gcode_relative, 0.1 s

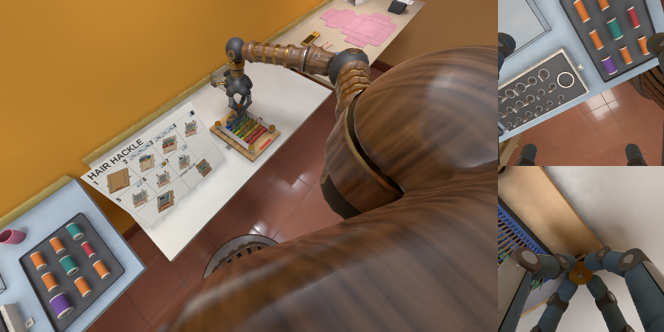R 734 -414 64, 0 0 -100, 39 -92 0, 23, tips 0 -22 178, 21 -2 178, 2 21 178, -22 2 178. L 413 621 336, 0 0 -100, 50 -87 0, 195, tips 0 110 179, 110 0 179, 0 -110 179, -110 0 179. Base. Camera 89 -36 767, 40 -27 -88, -56 -83 0

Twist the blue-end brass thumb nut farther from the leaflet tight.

T1 G91 G1 X-0.6 Y0.7 Z-0.1 A0.3 B-0.3 C-2.0 S8.2
